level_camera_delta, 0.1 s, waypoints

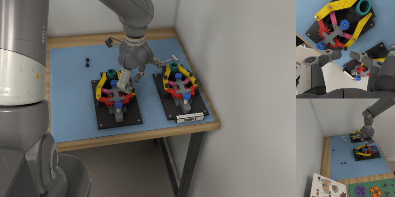R -9 765 823, 0 100 0, 49 0 87, 21, tips 0 -23 158, 30 125 156, 0 21 160, -30 125 157. Base. Camera 1658, 4 71 70, 100 -5 0

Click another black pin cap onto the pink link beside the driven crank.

R500500500500500500501t500500500i500500500m500500500r500500500 B515500500
